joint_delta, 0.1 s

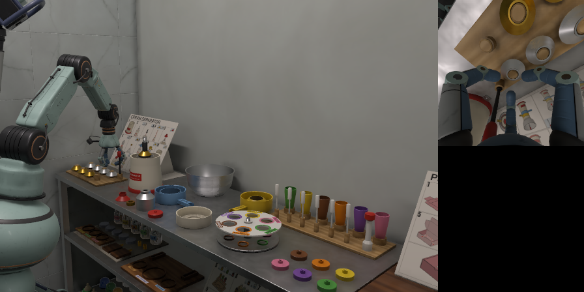R joints -33 35 88 -7 49 18, 444 304 68, 0 0 -100, 94 34 0, 40, tips 0 -28 133, 24 14 133, -24 14 133. Torso joints 214. Base. Camera -517 -1433 567, 68 71 -20, 72 -69 1

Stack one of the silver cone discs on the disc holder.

R501509503499486500499t500500500i500500500m500500500 B500500500
